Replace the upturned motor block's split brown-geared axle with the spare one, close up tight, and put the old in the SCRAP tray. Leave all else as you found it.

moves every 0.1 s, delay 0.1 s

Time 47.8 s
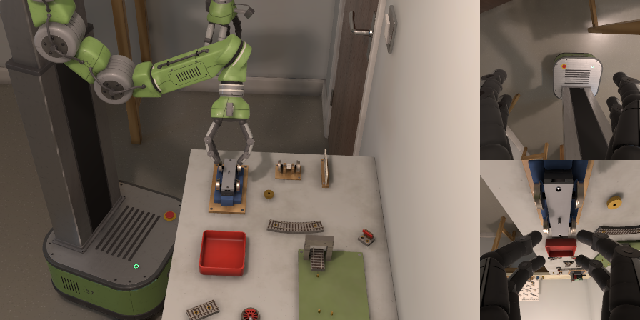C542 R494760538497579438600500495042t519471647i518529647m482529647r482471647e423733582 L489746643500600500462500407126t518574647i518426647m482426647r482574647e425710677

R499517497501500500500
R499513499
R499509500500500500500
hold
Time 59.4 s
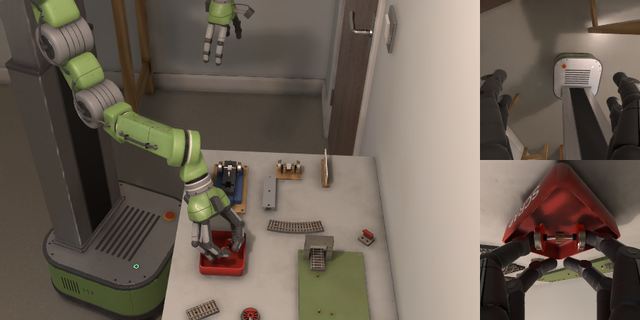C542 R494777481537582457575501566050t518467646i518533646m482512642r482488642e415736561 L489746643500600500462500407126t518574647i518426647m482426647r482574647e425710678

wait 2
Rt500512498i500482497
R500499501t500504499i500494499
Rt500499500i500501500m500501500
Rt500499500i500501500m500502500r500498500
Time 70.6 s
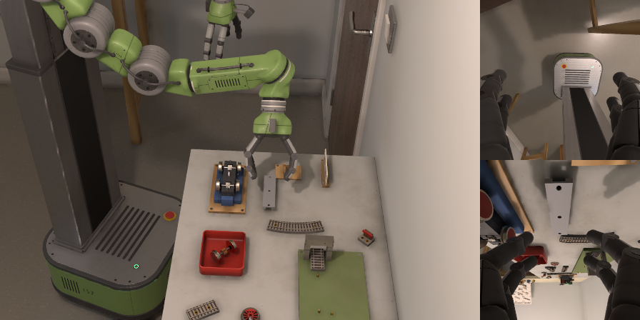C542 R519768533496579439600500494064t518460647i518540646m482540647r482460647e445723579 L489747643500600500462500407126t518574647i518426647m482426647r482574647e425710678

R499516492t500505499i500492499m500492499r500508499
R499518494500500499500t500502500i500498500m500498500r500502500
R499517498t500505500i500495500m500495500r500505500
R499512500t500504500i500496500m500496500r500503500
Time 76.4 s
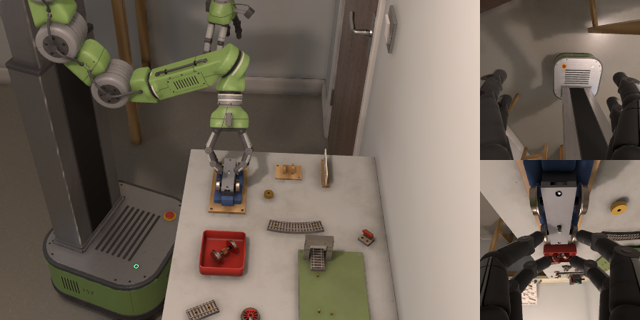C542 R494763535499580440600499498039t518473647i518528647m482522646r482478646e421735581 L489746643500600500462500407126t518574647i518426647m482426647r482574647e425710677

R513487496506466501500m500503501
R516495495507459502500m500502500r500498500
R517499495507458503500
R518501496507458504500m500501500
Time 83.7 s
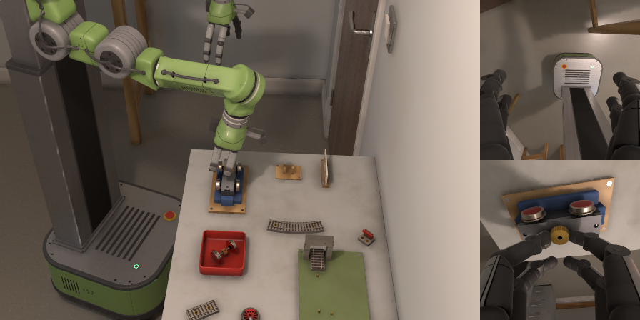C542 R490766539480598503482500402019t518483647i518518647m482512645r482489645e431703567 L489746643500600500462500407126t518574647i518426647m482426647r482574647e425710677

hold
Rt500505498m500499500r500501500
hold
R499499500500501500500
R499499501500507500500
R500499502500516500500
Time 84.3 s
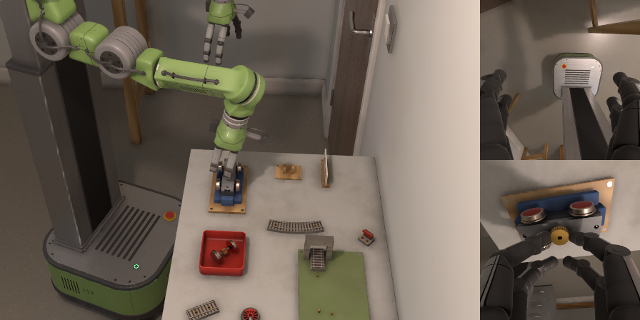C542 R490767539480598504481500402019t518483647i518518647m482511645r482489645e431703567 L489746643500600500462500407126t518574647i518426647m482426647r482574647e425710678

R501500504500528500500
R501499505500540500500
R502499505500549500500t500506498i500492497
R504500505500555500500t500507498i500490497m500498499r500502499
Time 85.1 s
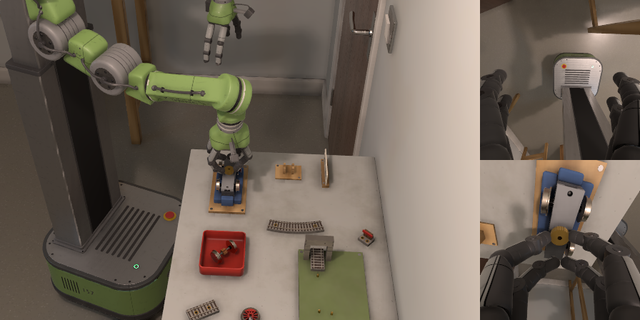C542 R494767542498598520400500492019t518483647i518518647m482508643r482493643e428713565 L489746643500600500462500407126t518574647i518426647m482426647r482574647e425710677

R505499498500558500500t501510496m500497499r500503499
R505499497500558500500
R504500496500558500500
R503500495500558500500
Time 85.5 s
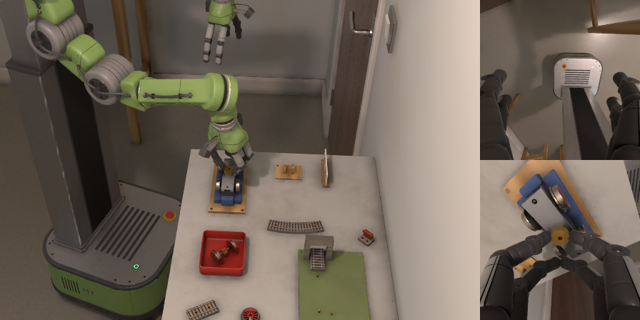C542 R497767541514598515428500570018t519483647i518518647m482507643r482493643e422722567 L489746643500600500462500407126t518574647i518426647m482426647r482574647e425710677

R502499494500558500500
R500499494500558500500
R499500494500557500500
R498500494500557501500
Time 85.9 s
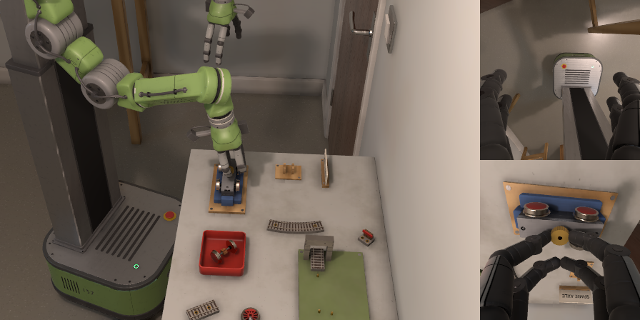C542 R498767538520598499505500600018t519483646i518518647m482507643r482493643e419728570 L489746643500600500462500407126t518574647i518426647m482426647r482574647e425710677

R496500494500558500500
R495499495500558500500
R494499496500558500500
R493500497500558500500
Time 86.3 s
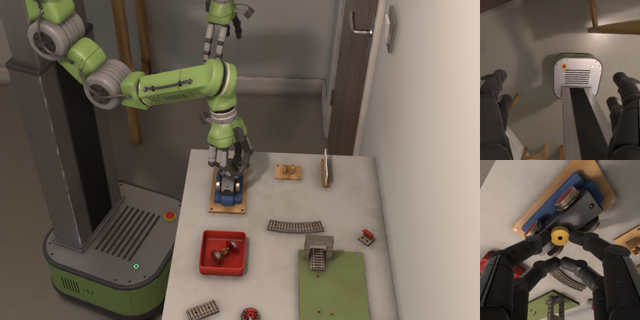C542 R497767535512598484578500563018t519483646i518518647m482507643r482493643e420729572 L489746643500600500462500407126t518574647i518426647m482426647r482574647e425710677

R492500498500558500500
R492499500500557500500
R492499502500557500500
R493500503500557500500
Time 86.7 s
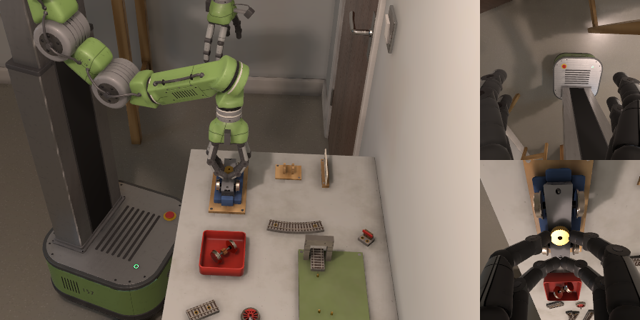C542 R493767534497598480599500483018t519483646i518518647m482507643r482493643e425728572 L489746643500600500462500407126t518574647i518426647m482426647r482574647e425710677

R494500504500557500500
R494499505500557500500
R495499505500552500500
R497499505500546500500
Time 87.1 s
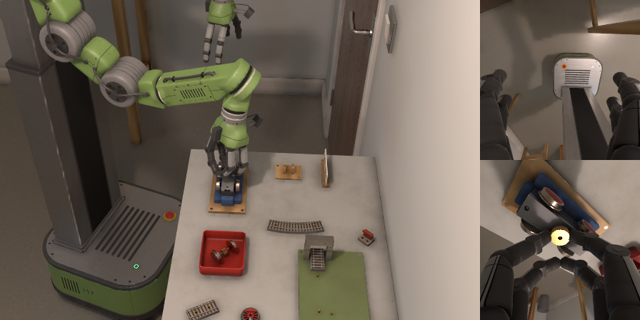C542 R491767536483598489553500416018t519483646i518518647m482507643r482493643e431725569 L489746643500600500462500407126t518574647i518426647m482426647r482574647e425710677

R498499504500534500500
R498499503500522500500
R499499501500511500500
Rt499509497i501486495
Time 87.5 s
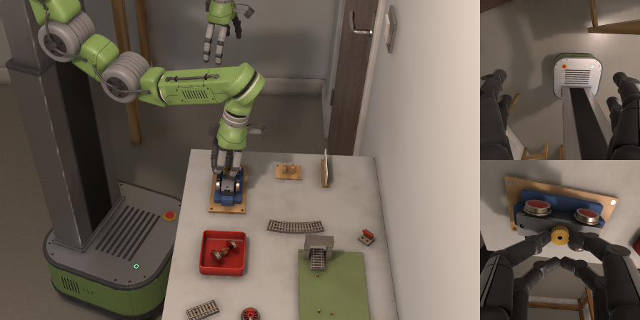C542 R490767538480598498512500401018t519483646i518518647m482507643r482493643e432721568 L489746643500600500462500407126t518574647i518426647m482426647r482574647e425710678

Rt499508498i501488496m500499500r500501500
Rt500509497i501487495
R499500500500499500500t500507497i501490496
R499499500500493500500t500502499i500497499m500499499
R499499499500485500500t500499500i500501500m500500499r500500499
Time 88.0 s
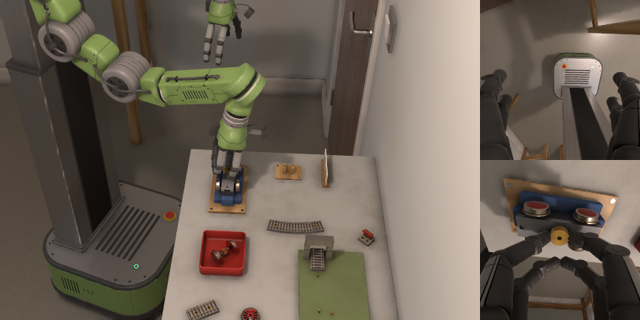C542 R490767538480598498512500401019t518482647i518517646m482507643r482493643e433721567 L489746643500600500462500407126t518574647i518426647m482426647r482574647e425710678

R500499497500472499500t500499500i500501500m500501500r500499500
R501498496500460499500t500498500i500502500m500502500r500498500
R502498496500450500500t500498500i500502500m500503500r500497500
R503499496500445500500t500495500i500505500m500509501r500491501
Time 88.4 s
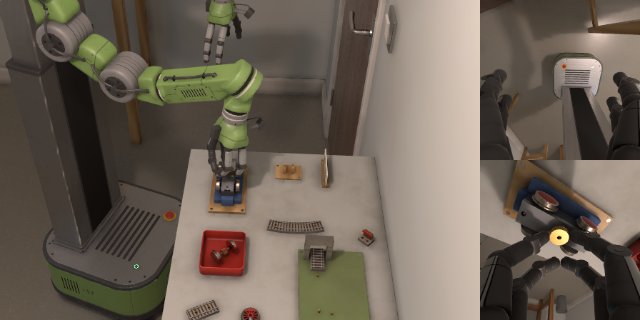C542 R491767536483598489556500417024t518480647i518520647m482508643r482492643e431722569 L489746643500600500462500407126t518574647i518426647m482426647r482574647e425710677

R504500496500444500500t500496500m500511503r500489503
R505500497500443500500t500498500i500502500m500510503r500489503
R506499499500443500500m500507502
R506499500500443500500m500505501r500496501
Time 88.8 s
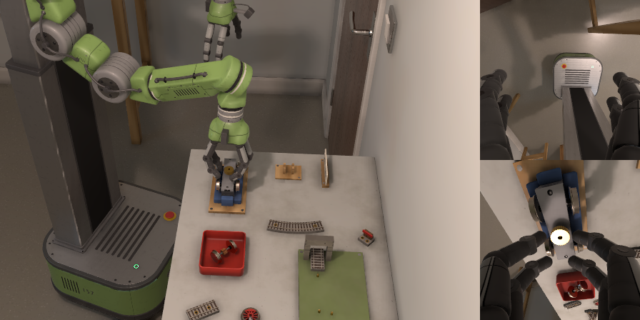C542 R494767534497598480599500486031t518476647i518523647m482519646r482480646e426724572 L489746643500600500462500407126t518574647i518426647m482426647r482574647e425710677

R506499502500443500500r500497501
R505499503500443499500
R504500505500443499500
R504500506500443500500
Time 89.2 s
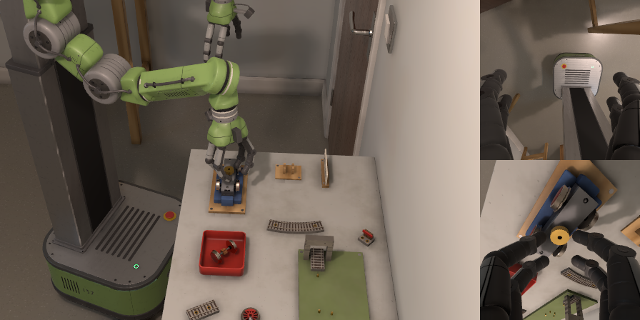C542 R497767535513598485576500565031t518476647i518523647m482523646r482477647e420726573 L489746643500600500462500407126t518574647i518426647m482426647r482574647e425710677

R503499506500442500500
R501499506500442500500
R499500507500443500500
R498499507500443500500
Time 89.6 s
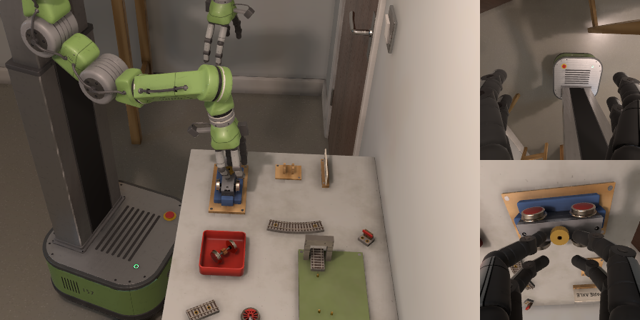C542 R498767538520598499502500600031t518476647i518523647m482523646r482477647e418725571 L489746643500600500462500407126t518574647i518426647m482426647r482574647e425710677

R497499507500442500500
R496499506500442500500
R494499505500443500500
R494499504500442500500
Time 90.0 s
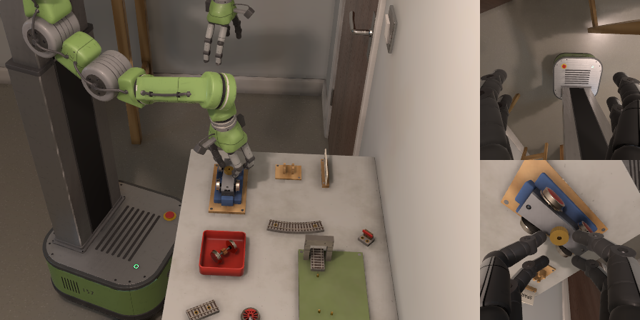C542 R497767541513598515427500568031t518476647i518523647m482523646r482477647e421720568 L489746643500600500462500407126t518574647i518426647m482426647r482574647e425710677

R493499503500442500500
R493499502500442500500
R492499500500442499500
R492499499500442500500
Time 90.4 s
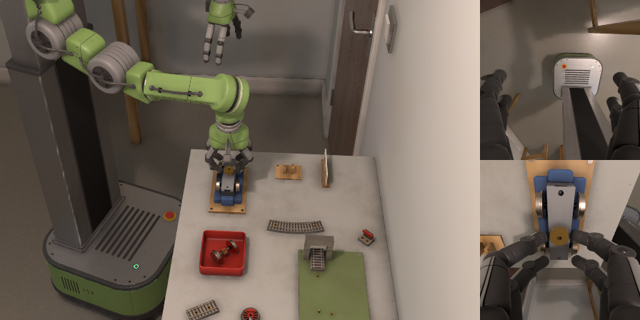C542 R494767542498598520400500490031t518476647i518523647m482523646r482477647e426713566 L489746643500600500462500407126t518574647i518426647m482426647r482574647e425710677

R493499498500442500500
R494499497500444500500
R495500496500448500500
R496500495500454500500
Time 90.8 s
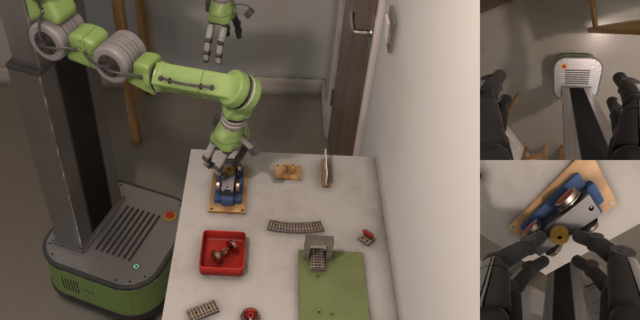C542 R491767541484598512440500420031t518476647i518523647m482523646r482477647e430705566 L489746643500600500462500407126t518574647i518426647m482426647r482574647e425710678

R498500496500465500500
R499500498500477500500
R499500499500489500500
R499499500
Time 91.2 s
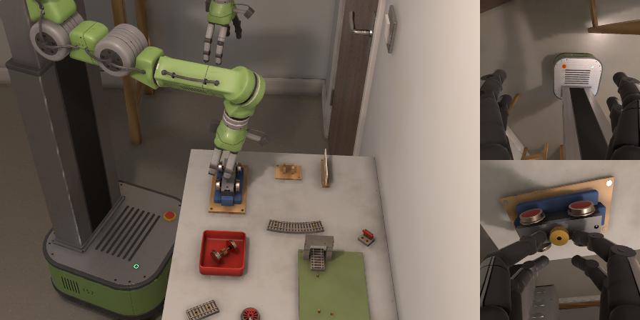C542 R490767539480598504482500402031t518476647i518523647m482523646r482477647e432701567 L489746643500600500462500407126t518574647i518426647m482426647r482574647e425710678

hold
hold
Rt500504500i500497500m500498501r500503500
R499499501t500506500i500495500m500496501r500506500
Rt500506500i500495500m500495500
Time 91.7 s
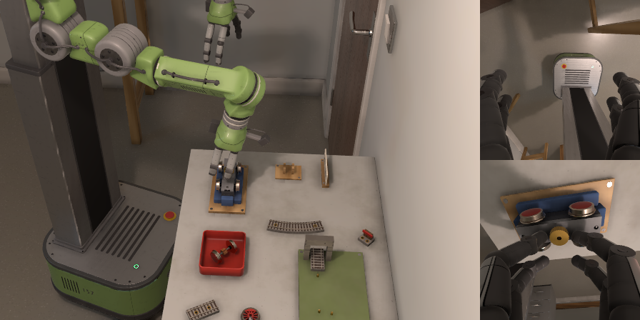C542 R490767539480598503482500402027t518479647i518522647m482522647r482478647e432701567 L489746643500600500462500407126t518574647i518426647m482426647r482574647e425710677

Rt500506500i500495500m500494500r500506500
Rt500501500i500495500m500494500r500505500
R499499500500501500500t500504498i500495498m500496498r500504498
R499499501500507500500t500507496i500490496m500492496r500508496
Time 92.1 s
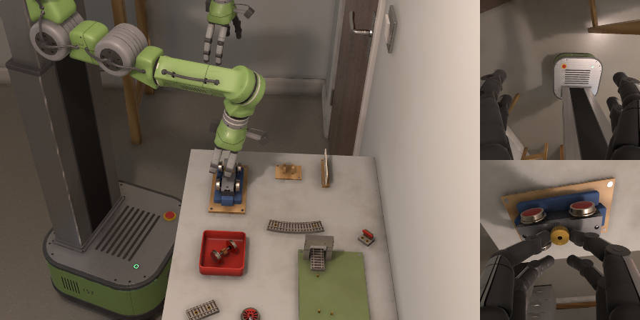C542 R490767539480598503482500402021t518482648i518518647m482516647r482485647e432701567 L489746643500600500462500407126t518574647i518426647m482426647r482574647e425710677

R500499502500515500500t500511495i500487494m500490495r500511495
R501499503500528500500t500510496i500487495
R501499504500540500500i500487495
R503499505500549499500
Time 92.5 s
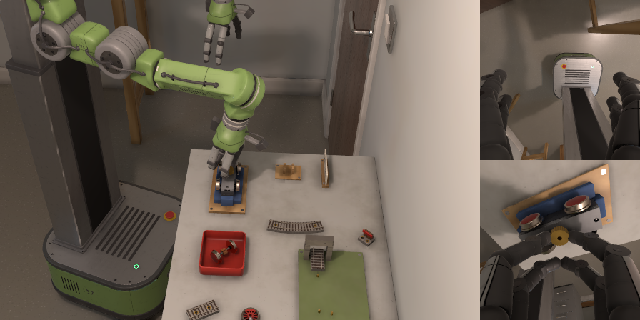C542 R491767540482598510453500412018t518483646i518517646m482508643r482494642e432702566 L489746643500600500462500407126t518574647i518426647m482426647r482574647e425710677

R504499505500555499500t500510497
R505498504500558500500
R506499503500558500500
R506499501500557500500
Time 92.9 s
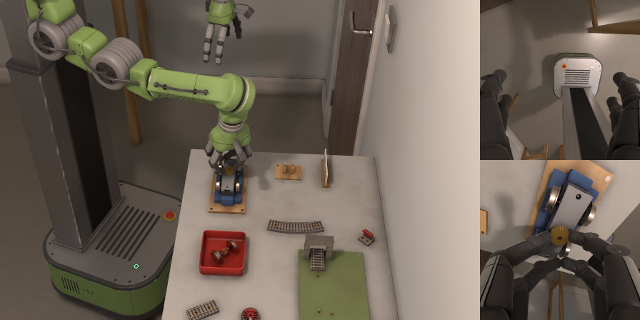C542 R493767542494598520404500472018t518483647i518517646m482508643r482494642e429709565 L489746643500600500462500407126t518574647i518426647m482426647r482574647e425710678

R506499500500557500500
R505499498500558500500
R505499497500558500500
R504499496500558500500
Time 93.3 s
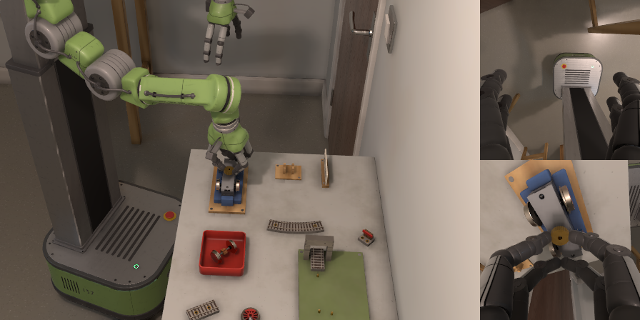C542 R496767542511598517415500553018t518483647i518518646m482508643r482494642e423718567 L489746643500600500462500407126t518574647i518426647m482426647r482574647e425710677

R503499495500558500500
R502499494500558500500
R501499494500558500500
R499499494500558500500
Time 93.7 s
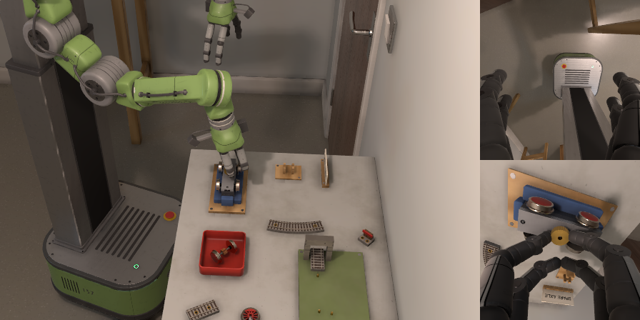C542 R498767539520598503484500599018t518483647i518518646m482508643r482494642e419725570 L489746643500600500462500407126t518574647i518426647m482426647r482574647e425710677

R498499494500558501500
R497499495500558501500
R495499495500558500500
R494498496500558500500
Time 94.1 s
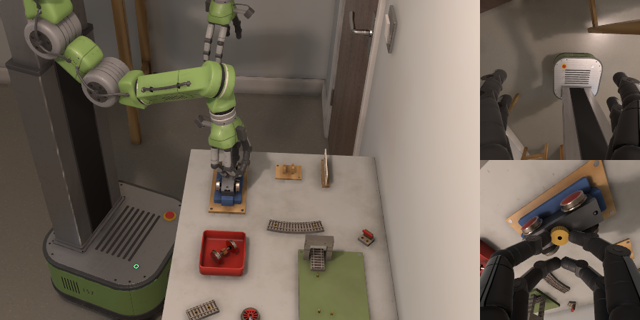C542 R497767536515598487563500577018t518483647i518517646m482508643r482494642e419728572 L489746643500600500462500407126t518574647i518426647m482426647r482574647e425710677

R493498498500558500500
R493499499500558500500
R493499500500558500500
R493498501500558500500
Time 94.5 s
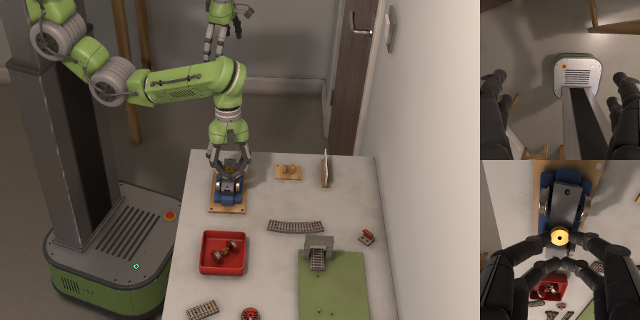C542 R494767534501598480600500503018t518483647i518517646m482508643r482494642e423727572 L489746643500600500462500407126t518574647i518426647m482426647r482574647e425710677

R493499503500558500500
R494499504500557500500
R495498505500557500500
R496498505500553500500
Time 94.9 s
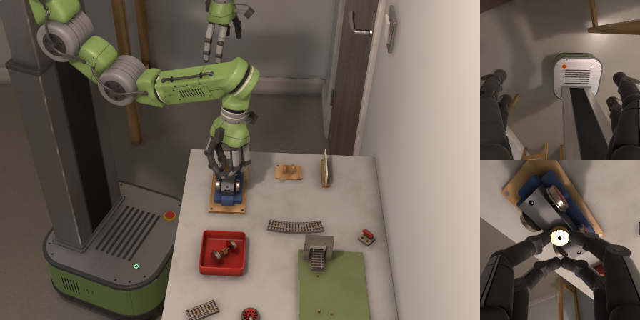C542 R491767536485598486569500427018t518483647i518517646m482508643r482494642e430725570 L489746643500600500462500407126t518574647i518426647m482426647r482574647e425710677

R497499505500546500500
R498498504500534500500
R498498503500522500500
R499499502500511499500i499487496
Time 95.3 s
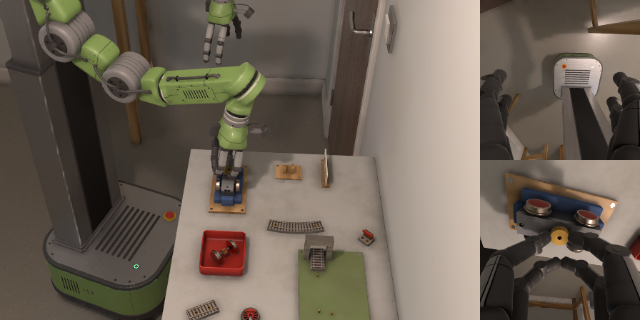C542 R490767538479598497516500401018t518483647i518517646m482508643r482494642e433721568 L489746643500600500462500407126t518574647i518426647m482426647r482574647e425710678

Ri499487496
Ri499487496
R499498500500500500500i499487495
Rt501510496i499487495
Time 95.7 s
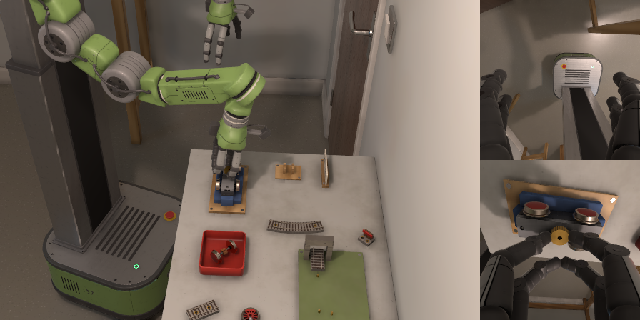C542 R490767538480598498510500400018t518483647i518517647m482508643r482494642e433721567 L489746643500600500462500407126t518574647i518426647m482426647r482574647e425710678

Ri498487495
Ri498487495
Ri498487495
R499499500500496500500t500505498i499493498m500499500r500501500
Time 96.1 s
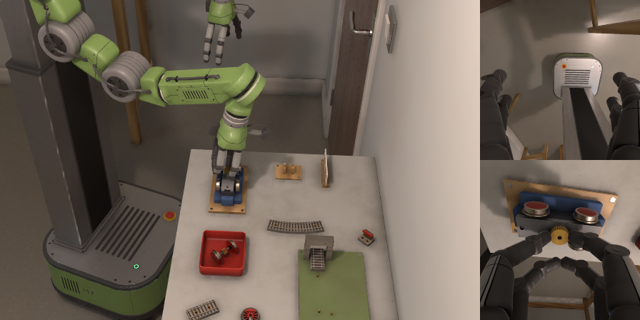C542 R490767538479598498509500400018t519483647i518517647m482508643r482494642e433720567 L489746643500600500462500407126t518574647i518426647m482426647r482574647e425710678

R500498499500490500500t499500500i500499500m500499500r500501500
R500498498500480500500t500499500i500501500m500501500r500499500
R500498497500468500500t500499500i500502500m500502500r500498500
R501498496500457499500t500498500i500502500m500503500r500497500
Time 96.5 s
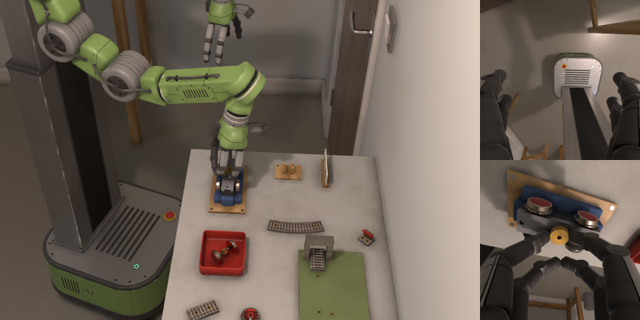C542 R490767537480598494530500405022t518481647i518519647m482508643r482493643e432720568 L489746643500600500462500407126t518574647i518426647m482426647r482574647e425710678

R502499496500449500500t500498500i500503500m500503500r500497500
R504500496500445500500t500495500i500504500m500509502r500490502
R505500497500444500500t500497500m500510503r500488503
R505500498500444500500t500498499m500509503r500489503
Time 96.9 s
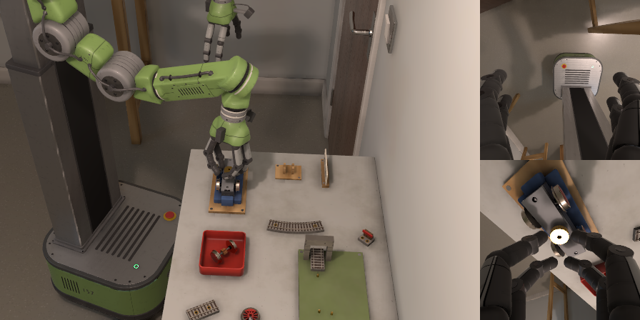C542 R492767535490598482588500452029t518477647i518522647m482515644r482487644e429722571 L489746643500600500462500407126t518574647i518426647m482426647r482574647e425710678

R505499499500445500500t500500499m500506502r500493502
R506499500500444500500m500504501r500496501
R506499502500444500500
R505500504500444500500
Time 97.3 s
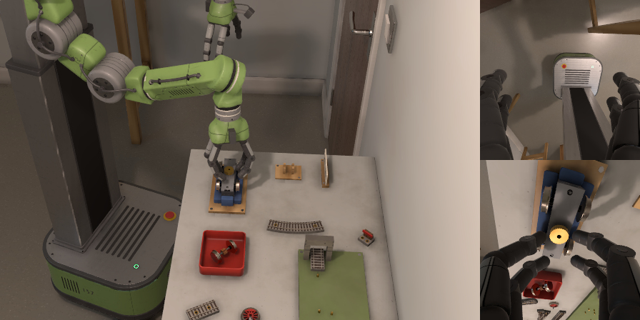C542 R496767535506598480595500532031t518476647i518523647m482522646r482478646e423725573 L489746643500600500462500407126t518574647i518426647m482426647r482574647e425710677

R504499504500444500500
R503500505500444500500
R502499506500445500500
R501500507500444500500
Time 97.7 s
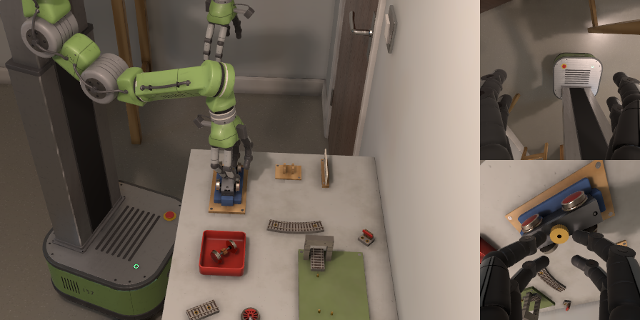C542 R498767537518598491541500591031t518476646i518523647m482523647r482477646e419725572 L489746643500600500462500407126t518574647i518426647m482426647r482574647e425710677

R500499507501444500500
R498500507501444500500
R497499506500444499500
R496499506500444499500
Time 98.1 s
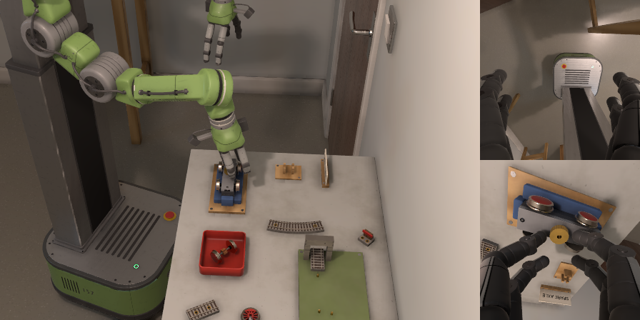C542 R498767540519598508462500592031t518476646i518523647m482523647r482477646e419722570 L489746643500600500462500407126t518574647i518426647m482426647r482574647e425710677

R494499505500444500500
R493499504500444500500
R493499503500444500500
R493499502500444500500
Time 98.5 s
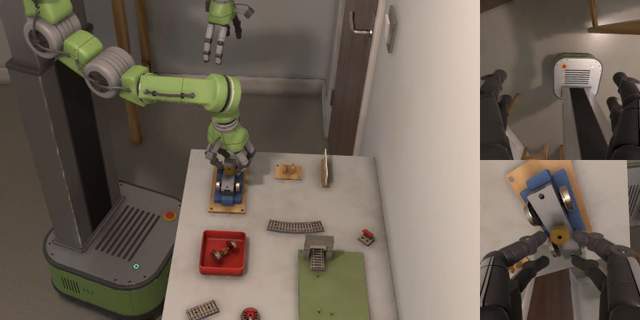C542 R496767542507598519406500535031t518476646i518523647m482523647r482477646e423717567 L489746643500600500462500407126t518574647i518426647m482426647r482574647e425710677

R493499501500443499500
R493499499500443499500
R493499498500444500500
R494499497500444500500
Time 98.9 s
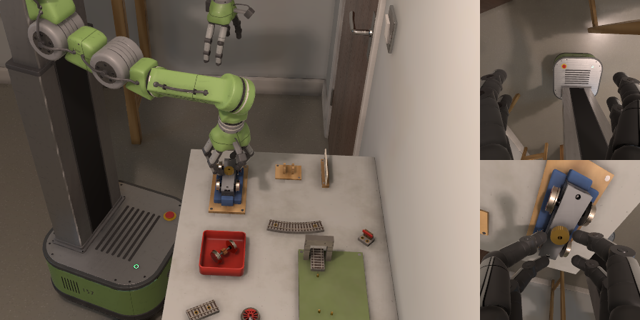C542 R493767542491598519411500454031t518476646i518523647m482523647r482477646e429709565 L489746643500600500462500407126t518574647i518426647m482426647r482574647e425710677

R495499496500444500500
R496499495500447499500
R497499495500452500500
R497500496500461500500
